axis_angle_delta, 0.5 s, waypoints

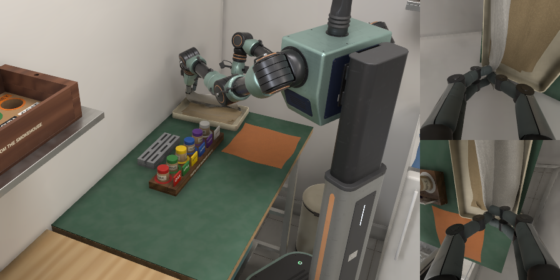R 601 -64 104, -12 26 -96, 59 -76 -27, 0, tips 0 -4 142, 12 6 145, -12 4 144. L 748 55 106, 42 -32 -85, -49 70 -51, 0, tips 0 4 143, 12 -5 145, -12 -6 145. Base. Camera -873 1196 1106, 67 -51 -54, -60 -80 2

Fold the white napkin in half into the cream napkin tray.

right position: -0.9 1.4 0.0; rotation: 0.78 0.57 -0.25 4.3; thumb: 0.0 1.5 -0.9; index: 0.0 -1.4 -0.7; middle: 0.0 -1.1 -0.6
left position: -0.6 1.0 -0.2; rotation: 0.64 0.57 -0.51 3.1; thumb: 0.0 -1.6 -0.9; index: 0.0 1.4 -0.7; middle: 0.0 1.3 -0.6
base: 0.0 0.0 0.0
